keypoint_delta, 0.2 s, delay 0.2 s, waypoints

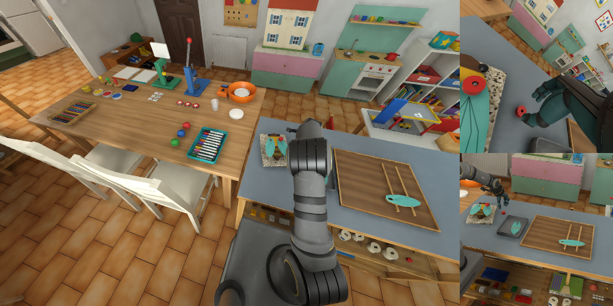R 369 612 541, 0 100 0, 55 0 84, 36, tips 13 15 104, 17 64 106, 4 63 106. Base. Camera 671, 0 80 60, 100 0 0

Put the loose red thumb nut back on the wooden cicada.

R503500501499500496502500505t500500500i500500500m500500500 B500500500
